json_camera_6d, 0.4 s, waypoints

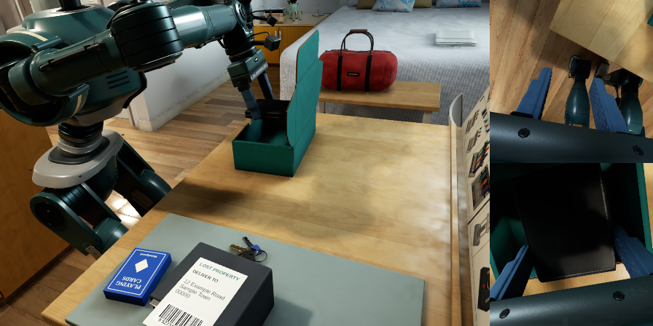R 43 -134 860, 37 85 38, -36 51 -78, 87. L 2 -277 1081, 8 85 51, -19 52 -83, 44. Base. Camera 450, -8 -86 -51
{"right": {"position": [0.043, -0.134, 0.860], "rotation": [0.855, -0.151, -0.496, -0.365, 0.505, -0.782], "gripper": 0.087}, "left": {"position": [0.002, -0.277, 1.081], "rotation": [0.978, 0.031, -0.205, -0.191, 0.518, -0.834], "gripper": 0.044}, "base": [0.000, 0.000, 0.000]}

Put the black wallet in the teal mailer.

{"right": {"position": [0.067, -0.113, 0.924], "rotation": [0.851, -0.153, -0.502, -0.367, 0.510, -0.778], "gripper": 0.077}, "left": {"position": [0.002, -0.277, 1.081], "rotation": [0.978, 0.031, -0.205, -0.191, 0.517, -0.835], "gripper": 0.044}, "base": [0.000, 0.000, 0.000]}
